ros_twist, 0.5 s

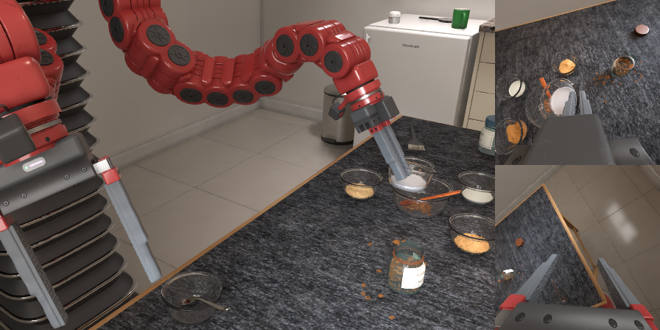R 683 -357 1007, 43 6 -90, -53 -79 -30, 80. L 734 252 904, 57 -2 -82, -12 -99 -6, 7. Camera 1006 -560 1296, -55 72 -42, 79 61 -1

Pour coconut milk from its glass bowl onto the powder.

right_twist: {linear: {x: 0.000, y: 0.000, z: 0.000}, angular: {x: 0.00, y: 0.00, z: 0.00}}
right_gripper: {position: 0.080}
left_twist: {linear: {x: 0.007, y: 0.054, z: -0.002}, angular: {x: -0.55, y: 0.05, z: 0.01}}
left_gripper: {position: 0.000}
